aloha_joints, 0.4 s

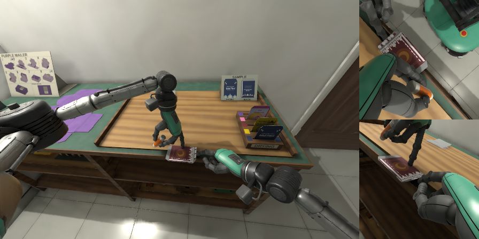R joints 32 42 -47 122 48 -41 18, 427 27 749, -3 47 -88, 73 61 30, 0, tips 32 78 94, 29 109 122, 5 40 64, -10 37 59, -22 37 55. L joints 89 49 -77 102 92 -102 -34, 445 216 828, -22 59 -77, 9 80 59, 12, tips 16 -32 124, 21 -59 127, 4 -58 126, -21 -137 106, -20 -37 55. Torso joints 158. Base. Head 18 29. Camera 189 28 1204, 69 27 -67, 30 -95 -7
[1.558, 0.861, -1.344, 1.782, 1.608, -1.773, -0.587, 0.12, 0.016, -0.032, 0.124, 0.021, -0.059, 0.127, 0.004, -0.058, 0.126, -0.021, -0.137, 0.106, -0.020, -0.037, 0.055, 0.557, 0.732, -0.828, 2.136, 0.837, -0.713, 0.320, 0.00, 0.032, 0.078, 0.094, 0.029, 0.109, 0.122, 0.005, 0.040, 0.064, -0.010, 0.037, 0.059, -0.022, 0.037, 0.055, 0.158, 0.000, 0.000, 0.000, 0.315, 0.511]

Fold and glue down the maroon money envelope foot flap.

[1.560, 0.846, -1.360, 1.767, 1.597, -1.792, -0.580, 0.00, 0.017, -0.043, 0.121, 0.021, -0.051, 0.124, 0.004, -0.053, 0.123, -0.024, -0.134, 0.108, -0.020, -0.037, 0.055, 0.570, 0.711, -0.826, 2.151, 0.817, -0.748, 0.346, 0.00, 0.032, 0.078, 0.094, 0.029, 0.109, 0.122, 0.005, 0.040, 0.064, -0.010, 0.037, 0.059, -0.022, 0.037, 0.055, 0.158, 0.000, 0.000, 0.000, 0.315, 0.511]
